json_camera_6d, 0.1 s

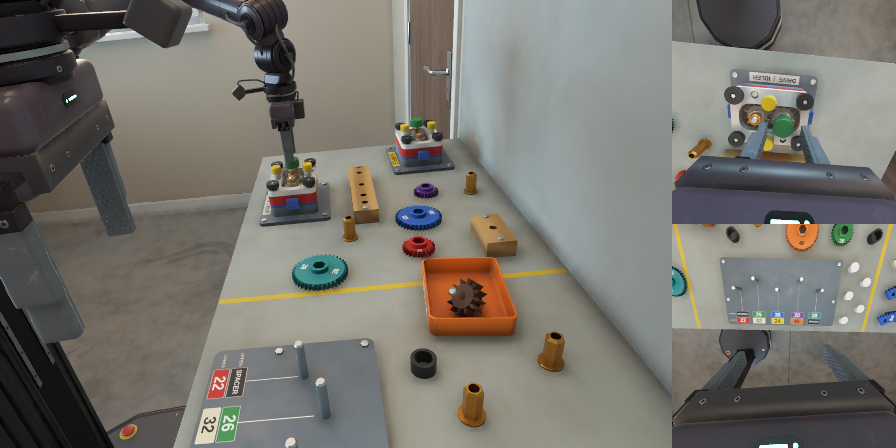R -164 25 306, 9 87 49, 14 48 -87, 110. L -104 -162 1020, 9 87 49, -3 -49 87, 46. Base. Camera 470, -9 -87 -49
{"right": {"position": [-0.164, 0.025, 0.306], "rotation": [0.987, -0.143, 0.077, 0.137, 0.477, -0.868], "gripper": 0.110}, "left": {"position": [-0.104, -0.162, 1.020], "rotation": [-0.995, 0.096, 0.019, -0.031, -0.492, 0.870], "gripper": 0.046}, "base": [0.000, 0.000, 0.000]}

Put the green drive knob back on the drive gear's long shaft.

{"right": {"position": [-0.165, 0.025, 0.305], "rotation": [0.987, -0.143, 0.078, 0.137, 0.477, -0.868], "gripper": 0.110}, "left": {"position": [-0.107, -0.188, 1.005], "rotation": [-0.995, 0.095, 0.019, -0.030, -0.492, 0.870], "gripper": 0.080}, "base": [0.000, 0.000, 0.000]}
